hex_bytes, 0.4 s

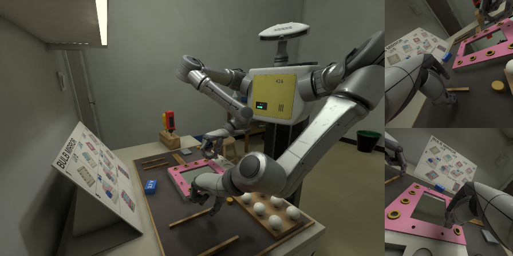R 51 351 684, -32 92 -22, -91 -36 -19, 0, tips 18 42 122, 19 59 123, 7 47 75, -11 45 67. L 16 377 432, -21 97 15, 79 26 -55, 27, tips 14 -21 134, 16 -81 135, 7 -47 80, -11 -43 71. Base. Camera 426, -1 29 96, 100 5 0

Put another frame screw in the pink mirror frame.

A735FA87B8248047F1FFF8008008008008008008008008008008008008018097FC800800800BD0800800800800800800800800800800800800800800800
